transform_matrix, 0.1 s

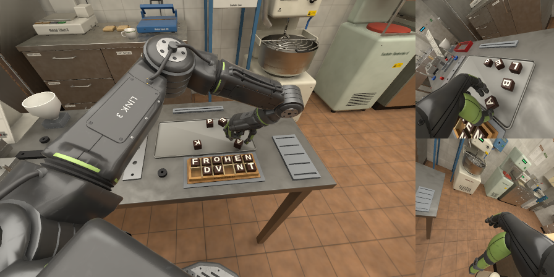R 391 -413 348, 0 0 -100, 100 0 0, 96, tips 15 -12 123, 21 106 124, 4 106 125, -13 107 122, -28 104 102. L 520 122 46, 0 0 -100, -2 -100 0, 37, tips 15 -21 124, 24 -73 125, 6 -73 126, -10 -40 66, -21 -39 59. Base. Head 27 47. Camera 94 33 490, 61 31 -73, 45 -89 0
right matrix: 0.000 1.000 -0.002 0.391 1.000 0.000 0.002 -0.413 0.002 -0.002 -1.000 0.348; gripper: 0.096; thumb: 0.015 -0.012 0.123; index: 0.021 0.106 0.124; middle: 0.004 0.106 0.125; ring: -0.013 0.107 0.122; little: -0.028 0.104 0.102
left matrix: 1.000 -0.017 -0.002 0.520 -0.017 -1.000 -0.001 0.122 -0.002 0.001 -1.000 0.046; gripper: 0.037; thumb: 0.015 -0.021 0.124; index: 0.024 -0.073 0.125; middle: 0.006 -0.073 0.126; ring: -0.010 -0.040 0.066; little: -0.021 -0.039 0.059
base: 0.000 0.000 0.000
head: 0.463 0.812

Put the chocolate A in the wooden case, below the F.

right matrix: 0.000 1.000 -0.003 0.391 1.000 0.000 0.003 -0.413 0.003 -0.003 -1.000 0.348
left matrix: 1.000 -0.021 -0.002 0.520 -0.021 -1.000 -0.001 0.122 -0.002 0.001 -1.000 0.035; index: 0.024 -0.072 0.125
